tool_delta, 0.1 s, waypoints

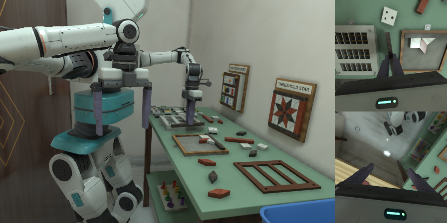R -114 210 622, 0 100 0, 83 0 56, 128. L 128 325 1098, 0 100 -1, 37 -1 -93, 14. Base. Camera 392, 1 25 97, 100 -6 0

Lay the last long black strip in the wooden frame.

R500500500500500498500 L493519480500500478486 B500500500
